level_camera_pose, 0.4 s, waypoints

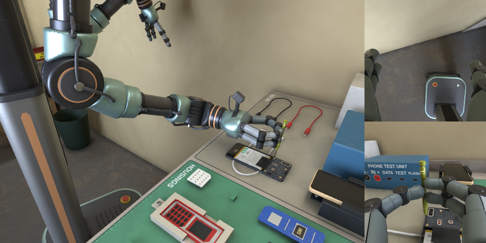R 238 318 474, 88 2 -47, -47 -1 -88, 0, tips 0 -10 130, 12 6 131, -12 7 131. L -98 238 1098, 31 93 20, 54 0 -84, 126, tips 0 75 145, 12 -74 147, -12 -74 147. Base. Camera 398, 0 51 86, 100 0 0
R560579369588502453453499412000t500500500i500500500m500500500 L476560524531593520554500416126t500500500i500500500m500500500 B500500500

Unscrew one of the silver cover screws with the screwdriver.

R559580369599502487487499401000t500518487i500484488m500483486 L476559524531593520554500416126
